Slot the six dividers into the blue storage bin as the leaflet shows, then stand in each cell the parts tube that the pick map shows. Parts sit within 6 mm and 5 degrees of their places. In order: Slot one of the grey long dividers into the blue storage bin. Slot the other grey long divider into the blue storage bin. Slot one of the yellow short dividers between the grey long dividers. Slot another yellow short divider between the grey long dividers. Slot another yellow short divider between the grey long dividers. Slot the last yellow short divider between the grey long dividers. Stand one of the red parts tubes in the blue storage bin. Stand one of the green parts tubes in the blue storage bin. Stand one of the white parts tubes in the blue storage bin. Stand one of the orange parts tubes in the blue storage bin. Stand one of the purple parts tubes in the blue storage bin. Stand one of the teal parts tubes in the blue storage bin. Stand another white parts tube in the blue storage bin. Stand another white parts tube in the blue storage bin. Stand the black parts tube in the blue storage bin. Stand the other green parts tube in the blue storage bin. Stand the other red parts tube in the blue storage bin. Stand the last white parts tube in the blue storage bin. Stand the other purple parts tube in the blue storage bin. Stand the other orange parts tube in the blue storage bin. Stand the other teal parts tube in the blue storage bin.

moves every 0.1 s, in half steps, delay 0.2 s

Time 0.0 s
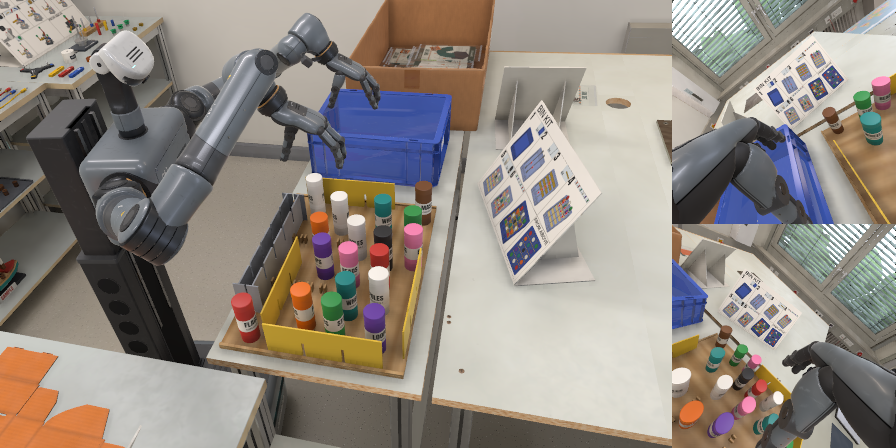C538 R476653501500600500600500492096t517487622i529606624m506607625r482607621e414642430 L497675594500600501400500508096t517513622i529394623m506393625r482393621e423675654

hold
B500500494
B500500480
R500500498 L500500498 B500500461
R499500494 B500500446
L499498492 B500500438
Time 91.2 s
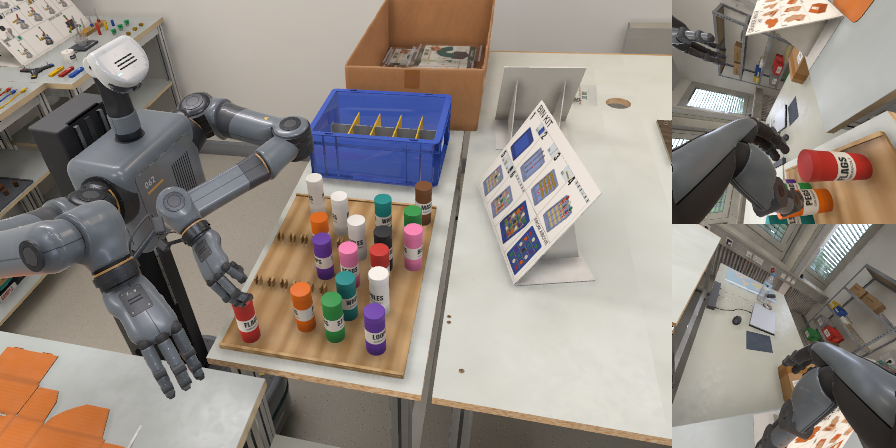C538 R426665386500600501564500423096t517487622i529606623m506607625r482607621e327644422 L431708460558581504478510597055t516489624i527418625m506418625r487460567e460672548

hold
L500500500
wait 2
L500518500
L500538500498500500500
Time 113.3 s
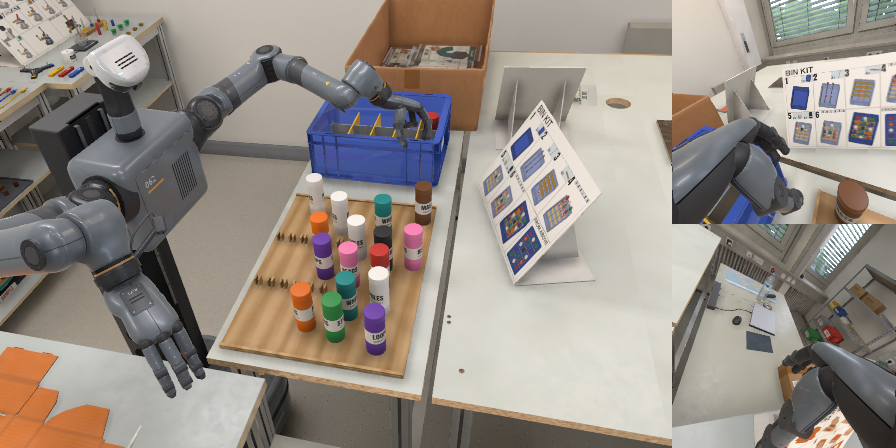C538 R427665386500600501564500423096t517487622i529606623m506607625r482607621e327644422 L535696571516592465409499458051t517487624i527420625m506419625r487460567e442666641

L467516373510528504500e561534439
L467516373510528502500e554528436
L465516372508528501500
L463516372508528501500
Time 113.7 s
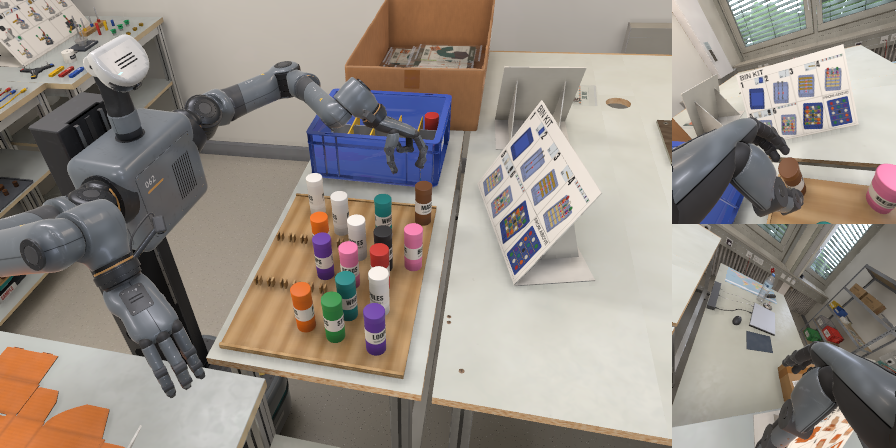C538 R427665386500600501564500423096t517487622i529606623m506607625r482607621e327644422 L528699547508594468403499475051t517487624i527420625m506419625r487460567e452672632

L465518374508526501500
L465518374508526499500e540510409
L465516374508528499500e532504410
L465516372508528499500e527502401
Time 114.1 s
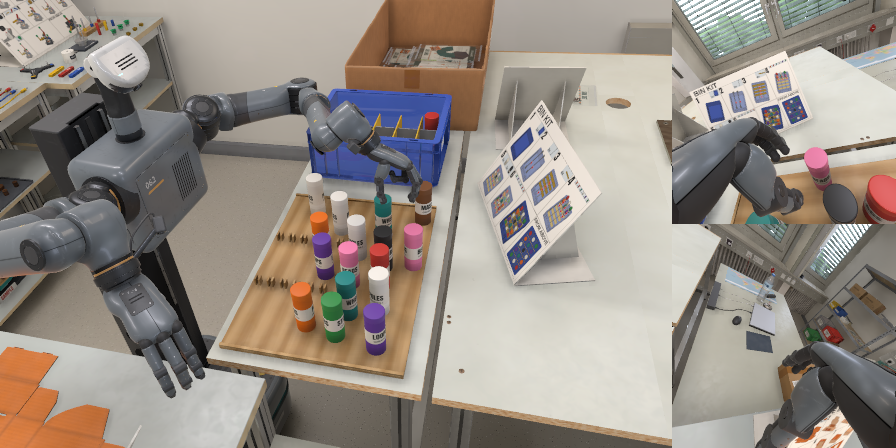C538 R427665386500600501564500423096t517487622i529606623m506607625r482607621e328644422 L520702519501596474400500495051t517487624i527420625m506419625r487460567e463677614

L464516376506524499500e519504402
L465516382505520497500e513500403
L473512400503514496500
L479510423502510498500
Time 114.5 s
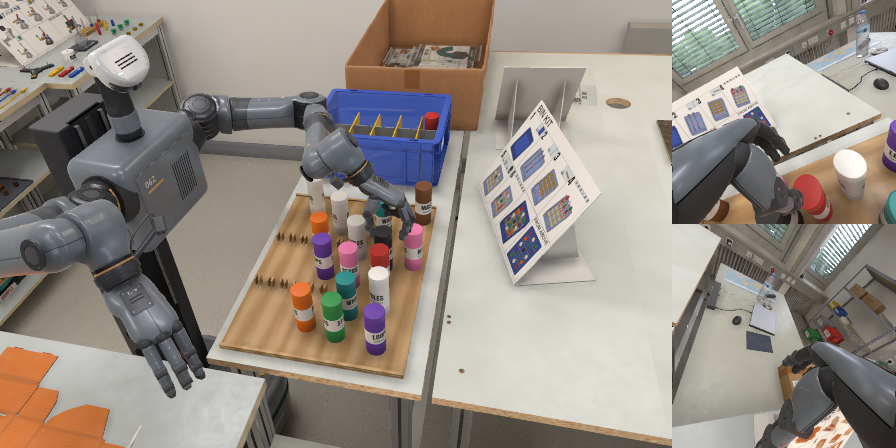C538 R427665386500600501564500423096t517487622i529606623m506607625r482607621e327644422 L511706489496598481401500517051t517487624i527420625m506419625r487460567e469678587

L487506455
L493504481498502500500
L499500494
hold
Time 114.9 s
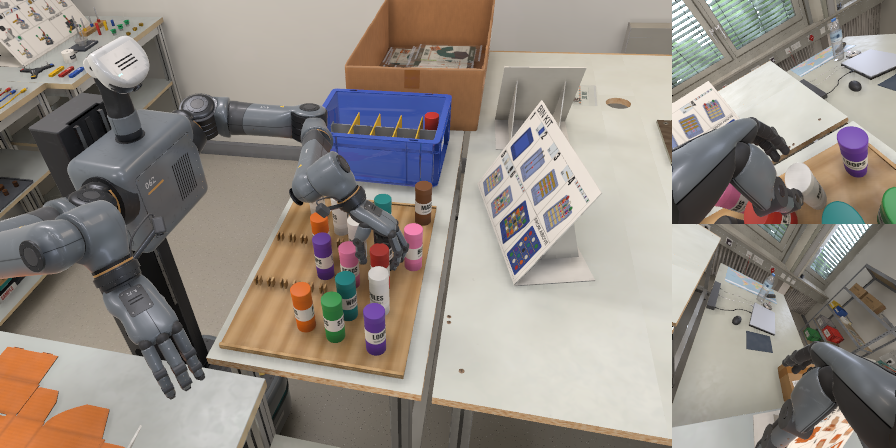C538 R427665386500600501564500423096t517487622i529606623m506607625r482607621e328644422 L506708474496599483403500523051t517487624i527420625m506419625r487460567e469678577

hold
hold
L500520500t500502500i500498500m500498500
L500540502
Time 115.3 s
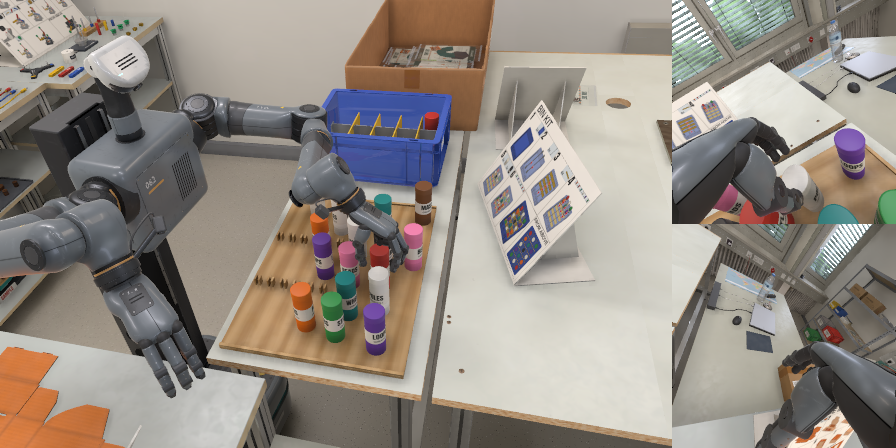C538 R427665386500600501564500423096t517487622i529606623m506607625r482607621e328644422 L506708474496598482403500524051t517487624i527420625m506419625r487460567e469678577

L500548502
L500542500
L500524500
L500508500
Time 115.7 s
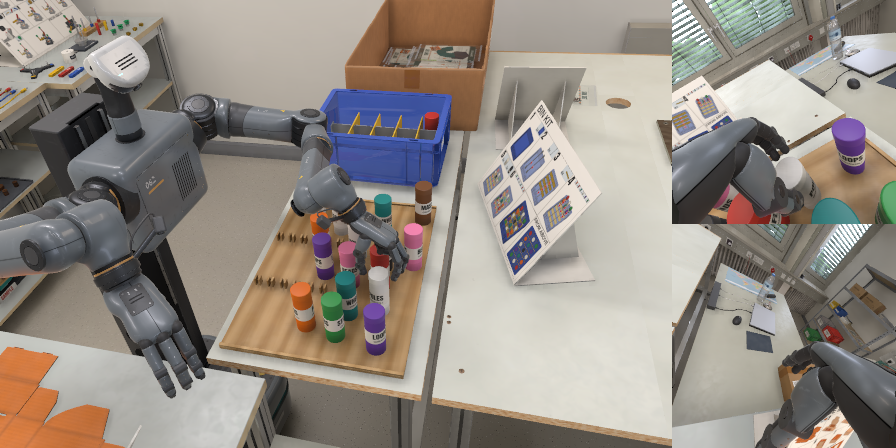C538 R427665386500600501564500423096t517487622i529606623m506607625r482607621e328644422 L506717474496598482403500524054t517489624i527418625m506418625r487460567e468682578

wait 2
Lt500497500i500503500m500503500
Lt500495500i500505500m500505500
Lt500495500m500505500
Lt500495500i500505500m500505500
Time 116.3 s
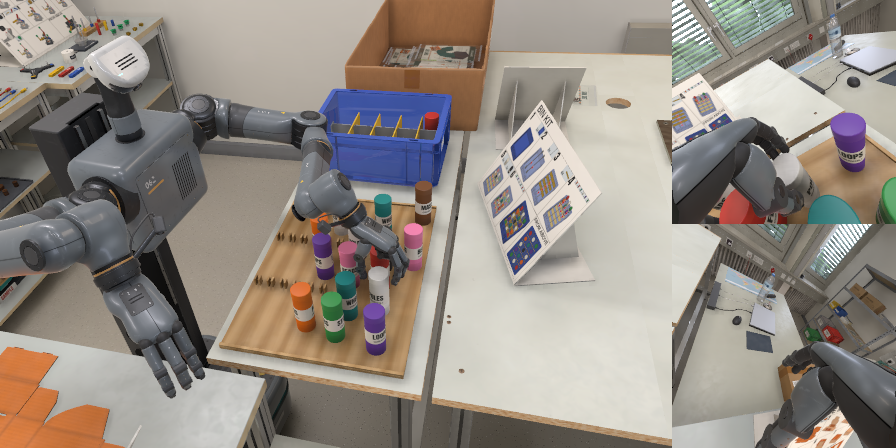C538 R427665386500600501564500423096t517487622i529606623m506607625r482607621e328644422 L506718474496598482403500524054t517488624i527419625m506418625r487460567e468683578

Lt500496500i500505500m500506500
Lt500496500i500505500m500506500
Lt500501500i500499500m500506500
Lt500497500i500501500m500502500
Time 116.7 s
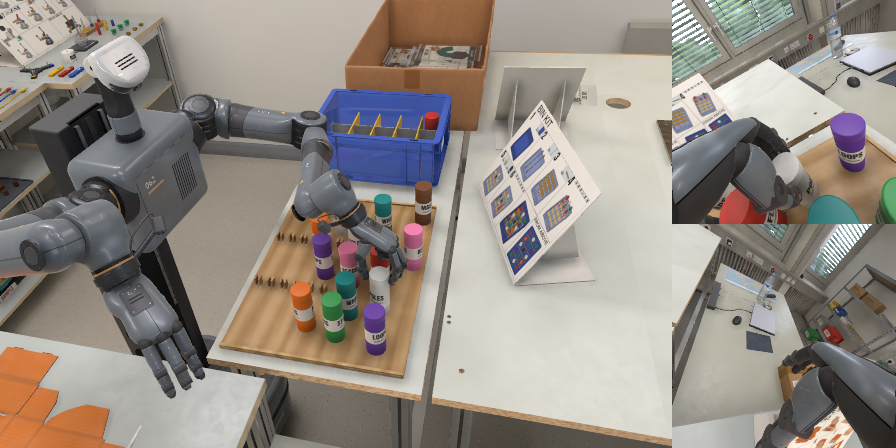C538 R427665386500600501564500423096t517487622i529606623m506607625r482607621e328644422 L506718474496598482403500524041t517483624i526425625m506426625r487460567e468683578

Lt500489498i500505499m500504498r500500498
Lt501483497i499507499m500505498r500500497
L500496502t501487498i500505499m500505498r500500497
L500474502t501487498i500506499m500506498r500500497
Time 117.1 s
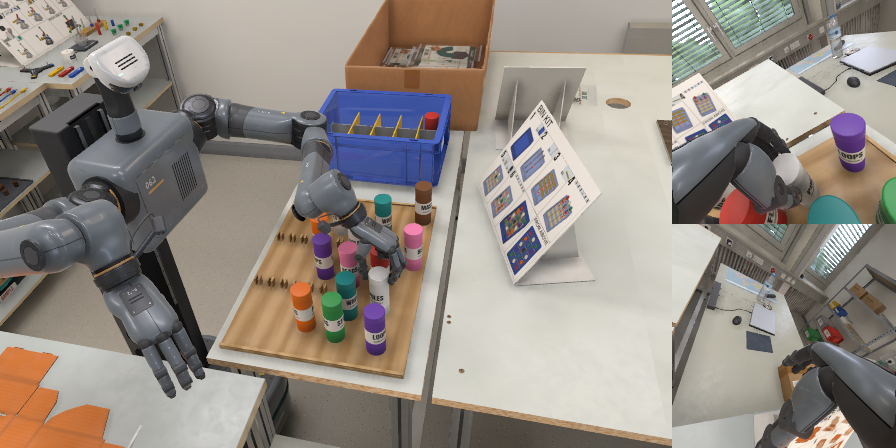C538 R427665386500600501564500423096t517487622i529606623m506607625r482607621e328644422 L506718474496598482403500524038t517482624i526426624m506428625r487460566e468683578

L498448500m500507498r500500497e505468497
L498418500t501486498i499507499r500500497
L498394502r500500497
L500380510t501485497r500500497
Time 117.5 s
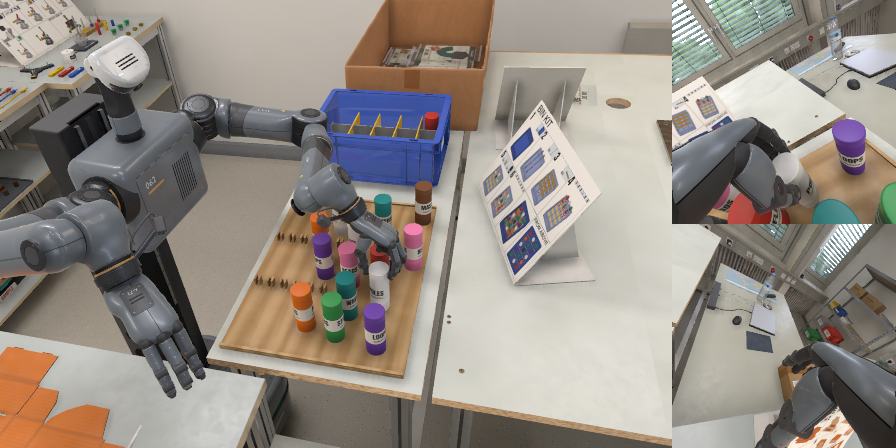C538 R427665386500600501564500423096t517487622i529606623m506607625r482607621e328644422 L506711474496598482403500524038t517481623i526427624m506428625r487460562e469677577

L504382523502496500500i499508499m500508498
L514398551502490502500t502483496i499509498m500509497r500499498
L523418579500486502500t502482496e502464549
Re500496500 L529444602500480500500r500499499e501476567
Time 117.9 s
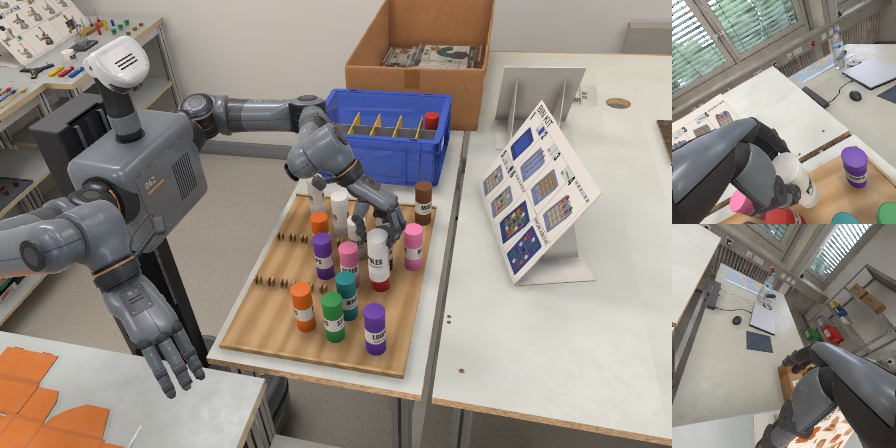C538 R427665386500600501564500423096t517487622i529606623m506607625r482607621e328644422 L507686477497598483402500521037t517481623i526427625m506428625r487460558e469667578

L531468615500476500500r500499499e497488577
Re502504500 L533486617502474502500r500499499
L535490618502474500500
L535498618502472500500e483500578
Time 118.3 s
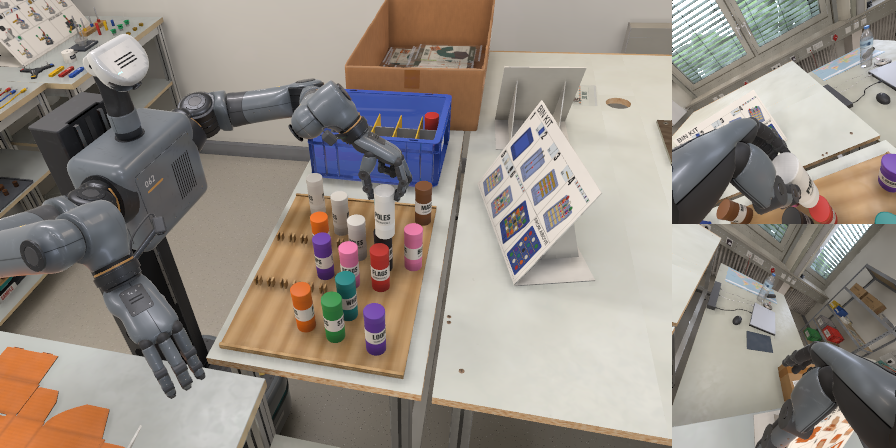C538 R427665386500600501564500423096t517487622i529606623m506607625r482607621e327643422 L514675500499598482400500506037t517481623i526427624m506428624r487458557e469664594

L535494618500472500500
L534496620500472500500
L534496620502472500500
L533496617502472502500
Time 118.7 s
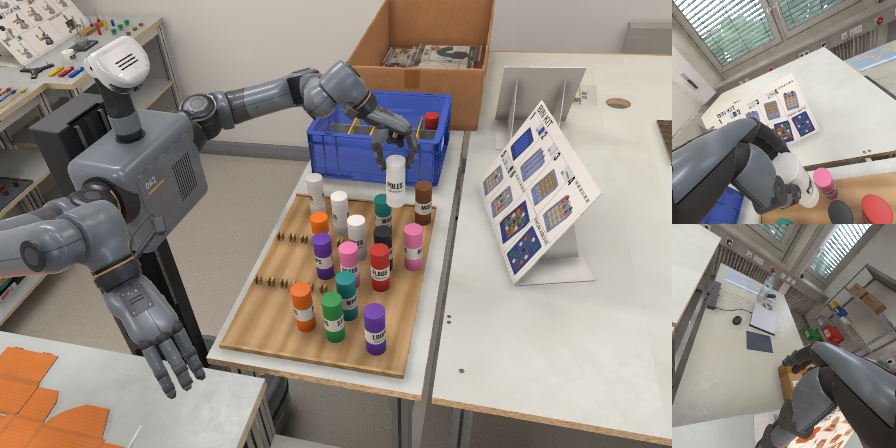C538 R427665386500600501564501423096t517487622i529606623m506607625r482607621e328644422 L522674525503598482401500485037t517481623i526427624m506428624r487458556e464664610

L533496617500472502500
L534496620500472500500e466488557
L534496620502472498500
L532496619502472500500
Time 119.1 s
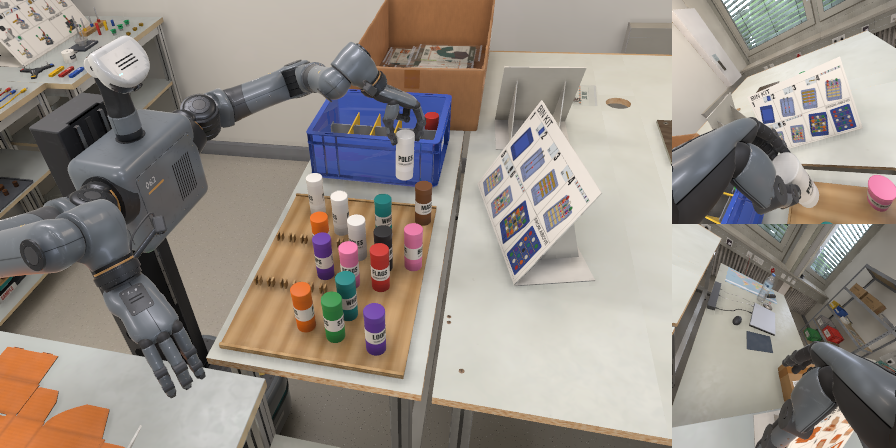C538 R427665386500600501564501423096t517487622i529606623m506607625r482607621e327643422 L530674551506598483407500464037t517481623i526427624m506428624r487458556e458663623

L533496617502472500500
L535494618500472500500
L535496618500472500500
L532496619502472500500e481488519
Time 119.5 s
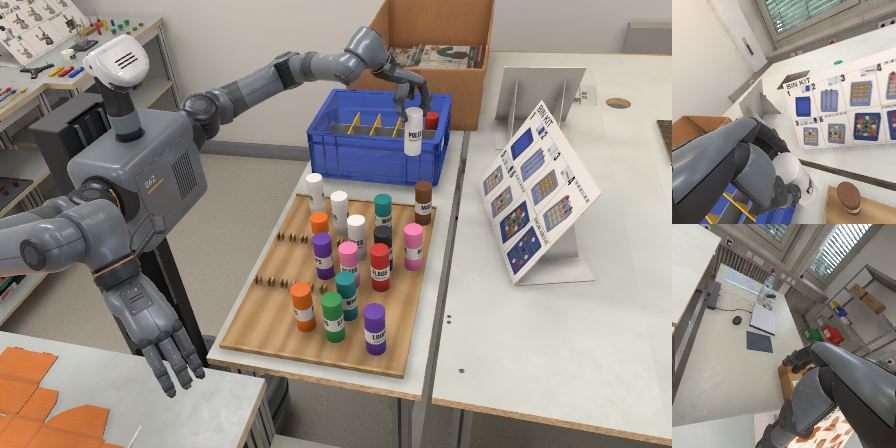C538 R427665386500600501564500423096t517487622i529606623m506607625r482607621e327643422 L538673577509599486416500446037t517481623i526427624m506428624r487458556e452662631

L532498619502472498500e483488515
L533502617500474498500e488494512
L533512615500478500500
L532532609502480498500
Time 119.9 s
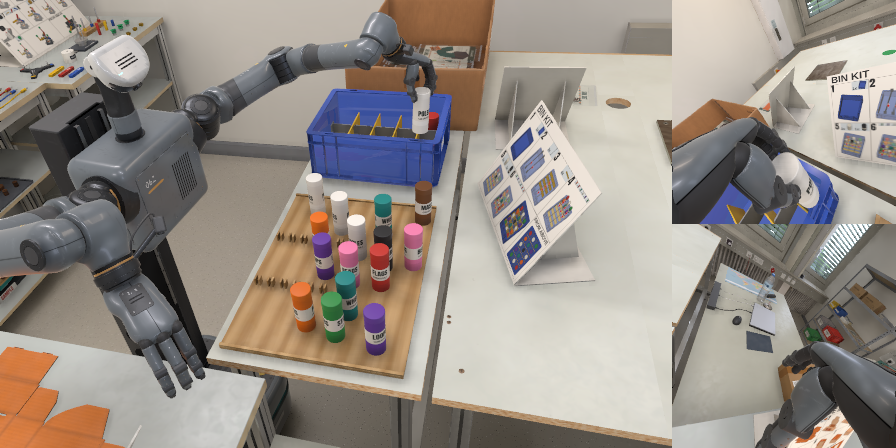C538 R427665386500600501564500423096t517487622i529606623m506607625r482607621e327643422 L545672603512599488429500429037t517481623i526427624m506428624r487458556e448660634

L526552596502484498500
L516568560502490498500
L508574524
L504558503500498500500
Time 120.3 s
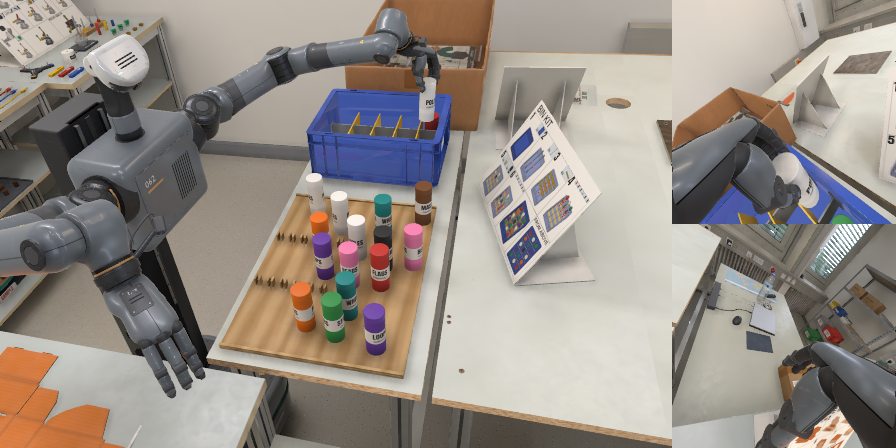C538 R427665386500600501564500423096t517487622i529606623m506607625r482607621e327643422 L552679623513599490438500421037t517481623i526427624m506428624r487458556e447661636

L500534498
L498516498
L498506500
hold
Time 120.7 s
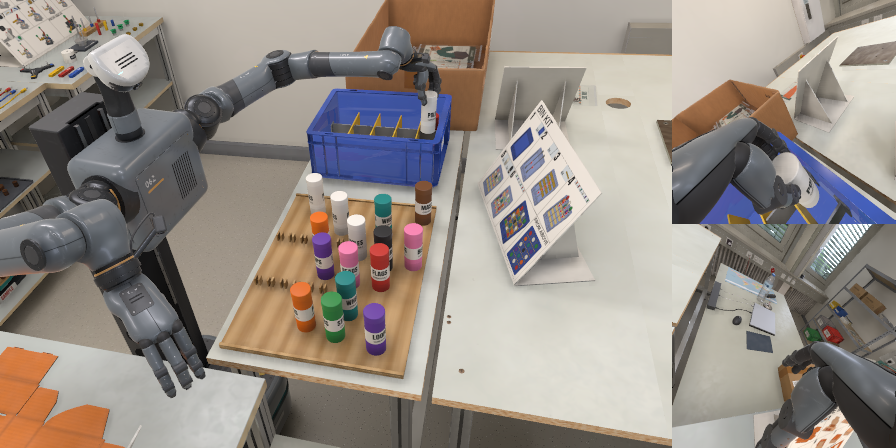C538 R427665386500600501564500423096t517487622i529606623m506607625r482607621e327643422 L553692626513599491440500420037t517481623i526427624m506428624r487458556e445665638

L500500500
hold
hold
L498520500500500498500
L498544500501500496500
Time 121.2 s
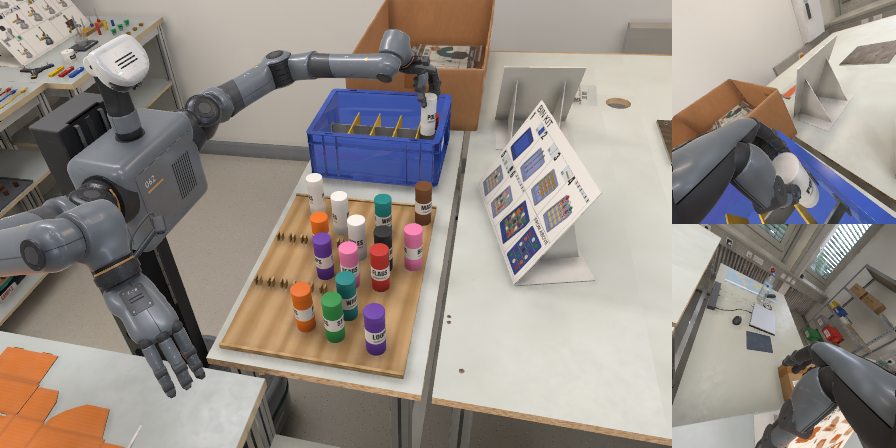C538 R427665386500600501564500423096t517487622i529606623m506607625r482607621e327643422 L553692626513599491440501420037t517481623i526427624m506428624r487458556e445665638

L498564500e486504512
L500574500500500498500
L500578500
L500576500
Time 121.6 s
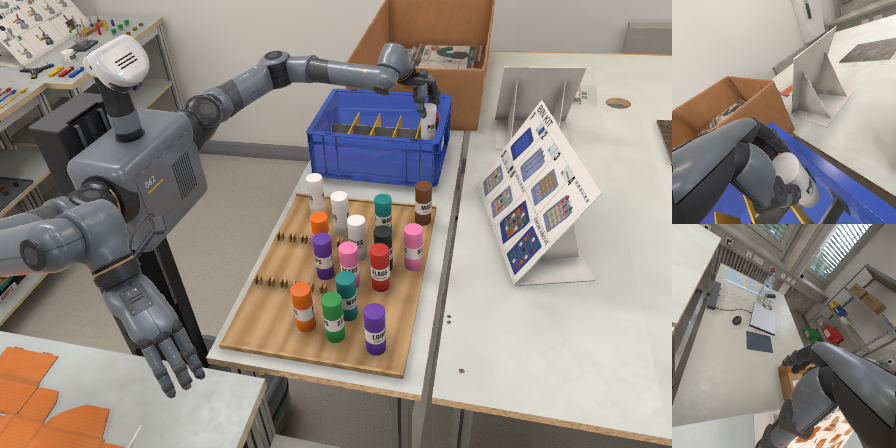C538 R427665386500600501564500423096t517487622i529606623m506607625r482607621e327643422 L552705626515598491440502420037t517481623i526427624m506428624r487458556e443666640

L498562500
L498546500
L500522500
hold
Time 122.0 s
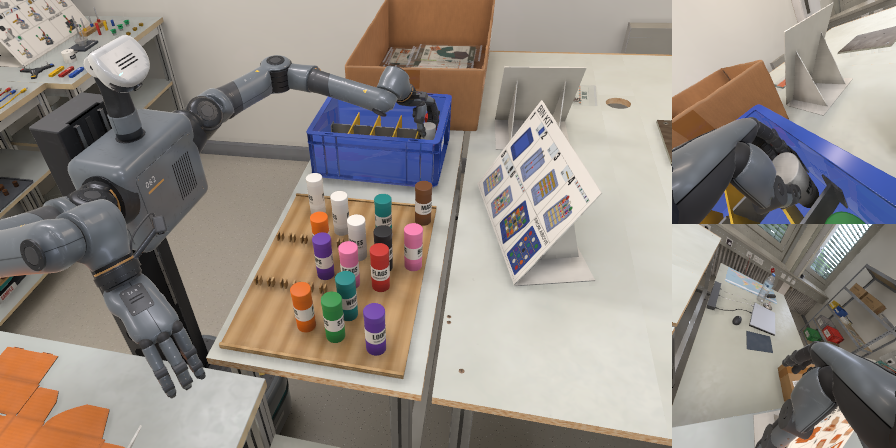C538 R427665386500600501564500423096t517487622i529606623m506607625r482607621e327643422 L552718626515598491440502420037t517481623i526427624m506428624r487458556e443670641

hold
L500500500t501486497i500507499m500506498r500499500
Lt500495500i500502500m500502500r500499500
Lt500501500i500499500m500499500r500501500
Lt500501500i500499500m500499500r500501500
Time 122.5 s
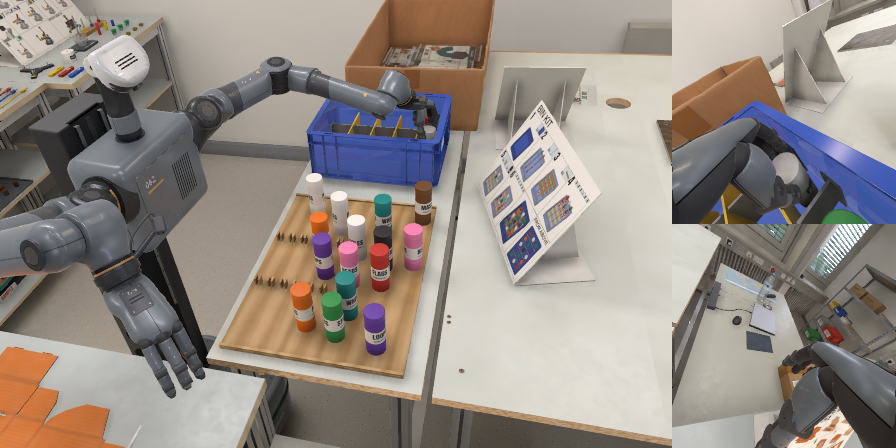C538 R427665386500600501564500423096t517487622i529606623m506607625r482607621e327643422 L552720626515598491440502420038t517481623i526427625m506428625r486457556e443671641

Lt500501500i500498500m500498500
Lt500502500i500498500m500498500
Lt500505500i500495500m500493500r500500502
Lm500494500r500501505
Lt500502500m500496500r500502506
Lr500501506
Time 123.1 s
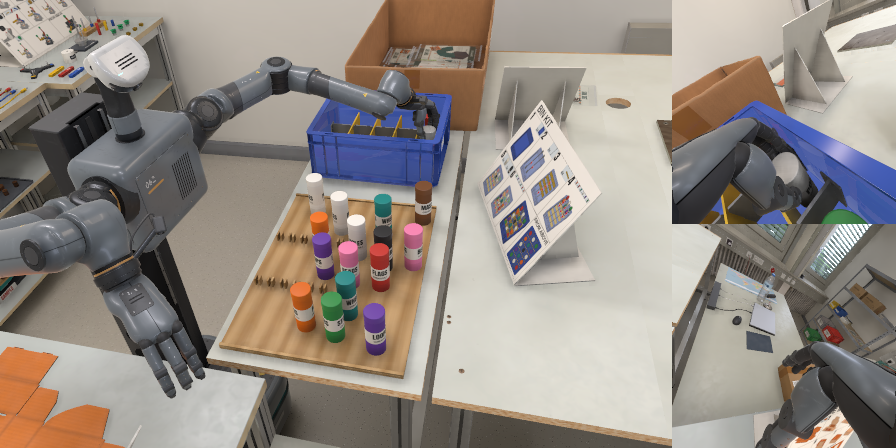C538 R427665386500600501564500423096t517487622i529606623m506607625r482607621e327643422 L552720626515598491440502420048t517486624i526422625m506422625r487458558e443671641

L498496500r500500505
L498476500
L498450500r500500502
L495420491500502500500
